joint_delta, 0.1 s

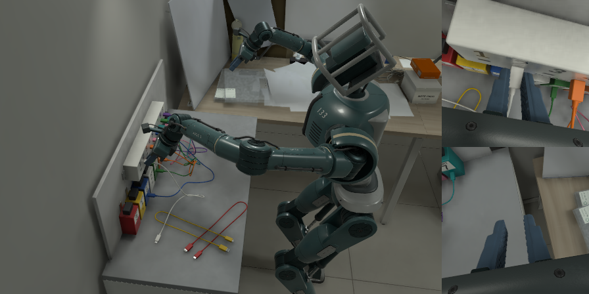R joints 35 78 -10 117 74 -87 28, 461 -408 260, 57 -1 -82, 0 -100 1, 22. L joints 108 25 -115 71 85 -55 51, 684 170 200, 57 0 -82, 0 -100 0, 15. Torso joints 383. Base. Camera 317 1190 1175, 9 -75 -65, -99 -13 2

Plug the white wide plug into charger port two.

R500500500500500500500500 L500500501500500500500515 B500500500
